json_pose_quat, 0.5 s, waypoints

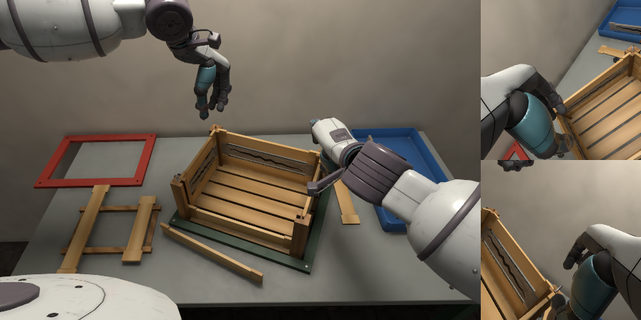R 752 -150 243, 44 11 -89, 77 47 44, 30, tips 24 23 135, 24 93 137, 8 54 93. L 729 122 336, -23 2 -97, -97 12 23, 36, tips 21 -30 153, 30 -86 155, 6 -86 154. Base. Camera 191 -175 764, 65 28 -71, 36 -93 -3
{"right": {"position": [0.752, -0.150, 0.243], "rotation": [0.165, 0.490, 0.840, 0.164], "gripper": 0.030, "thumb": [0.024, 0.023, 0.135], "index": [0.024, 0.093, 0.137], "middle": [0.008, 0.054, 0.093]}, "left": {"position": [0.729, 0.122, 0.336], "rotation": [0.079, 0.658, -0.744, -0.083], "gripper": 0.036, "thumb": [0.021, -0.030, 0.153], "index": [0.030, -0.086, 0.155], "middle": [0.006, -0.086, 0.154]}, "base": [0.000, 0.000, 0.000]}

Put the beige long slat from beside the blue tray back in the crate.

{"right": {"position": [0.823, -0.179, 0.240], "rotation": [0.101, 0.222, 0.964, 0.104], "index": [0.024, 0.092, 0.137], "middle": [0.009, 0.054, 0.093]}, "left": {"position": [0.729, 0.122, 0.335], "thumb": [0.021, -0.029, 0.154], "index": [0.030, -0.086, 0.154], "middle": [0.006, -0.086, 0.155]}}
